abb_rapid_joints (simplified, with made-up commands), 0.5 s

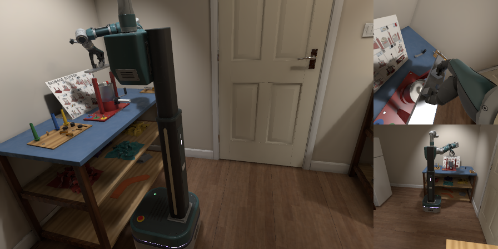R joints 115 52 -117 91 75 -105 121, 556 -367 1098, -2 0 -100, 1 -100 0, 73, tips 14 3 125, 23 91 125, 6 91 125, -10 42 56, -22 42 51. Torso joints 738. Base. Camera -514 966 1349, 29 -86 -43, -96 -29 -7
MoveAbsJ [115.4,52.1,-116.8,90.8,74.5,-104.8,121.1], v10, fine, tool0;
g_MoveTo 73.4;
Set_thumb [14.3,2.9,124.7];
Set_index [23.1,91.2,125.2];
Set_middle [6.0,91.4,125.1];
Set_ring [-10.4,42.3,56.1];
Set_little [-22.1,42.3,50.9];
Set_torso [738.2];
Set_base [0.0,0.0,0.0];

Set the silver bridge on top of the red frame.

MoveAbsJ [114.5,51.5,-116.7,89.6,74.9,-104.7,120.1], v10, fine, tool0;
g_MoveTo 58.5;
Set_thumb [18.1,47.9,117.4];
Set_index [21.6,65.5,123.2];
Set_middle [5.6,69.6,121.2];
Set_ring [-10.6,42.5,56.0];
Set_little [-21.7,42.3,50.8];
Set_base [0.0,-0.1,0.0];
